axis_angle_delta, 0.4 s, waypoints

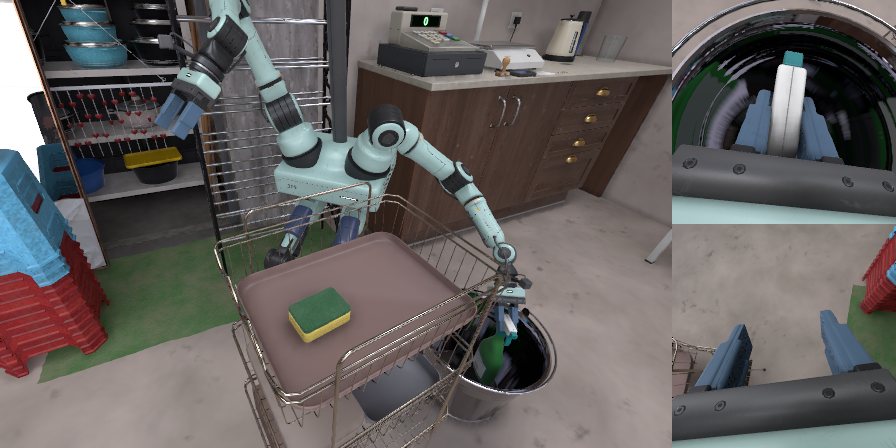R 381 -194 911, 65 -29 -71, -41 -91 0, 70. L 119 652 344, 69 19 -70, 26 -96 0, 28. Camera 903 351 1133, -79 -26 -56, -34 94 4

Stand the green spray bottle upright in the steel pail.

right position: 0.0 0.0 0.0
left position: -0.1 0.0 -7.5; rotation: 0.01 0.96 0.29 0.6; gripper: 0.0
